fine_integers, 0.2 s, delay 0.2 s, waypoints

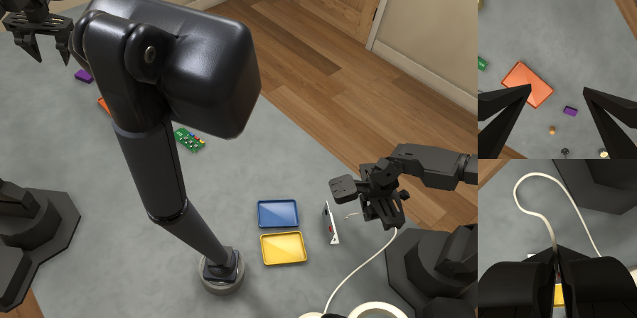R 133 -309 83, -6 4 -100, -97 -24 5, 0. L 396 471 246, -3 3 -100, 2 100 3, 66. Camera -301 -73 823, 61 7 -79, 12 -99 0
13346,-30917,8319,24722,-19277,-1220,0,39646,47059,24595,-361,-31139,-441,6600

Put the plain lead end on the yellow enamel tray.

10202,-28821,8868,25108,-18377,-2568,0,39631,47047,24583,-353,-31132,-414,6600
